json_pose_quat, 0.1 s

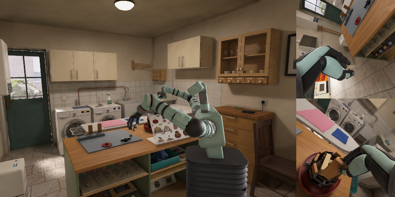R 485 -555 1169, 10 7 -99, 58 -82 0, 7, tips 13 31 104, 17 50 105, 3 50 105. L 503 379 1170, 20 30 -93, -84 54 -1, 15, tips 13 -26 105, 17 -54 105, 4 -53 105. Base. Camera 201 1356 1474, 20 -97 -12, -98 -20 -1
{"right": {"position": [0.485, -0.555, 1.169], "rotation": [0.018, -0.951, -0.301, -0.060], "gripper": 0.007, "thumb": [0.013, 0.031, 0.104], "index": [0.017, 0.050, 0.105], "middle": [0.003, 0.050, 0.105]}, "left": {"position": [0.503, 0.379, 1.170], "rotation": [0.163, -0.471, 0.863, 0.083], "gripper": 0.015, "thumb": [0.013, -0.026, 0.105], "index": [0.017, -0.054, 0.105], "middle": [0.004, -0.053, 0.105]}, "base": [0.000, 0.000, 0.000]}

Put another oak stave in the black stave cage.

{"right": {"position": [0.485, -0.554, 1.163], "rotation": [0.017, -0.950, -0.306, -0.062], "gripper": 0.000, "thumb": [0.014, 0.043, 0.100], "index": [0.017, 0.043, 0.102], "middle": [0.004, 0.046, 0.103]}, "left": {"thumb": [0.013, -0.025, 0.104]}}
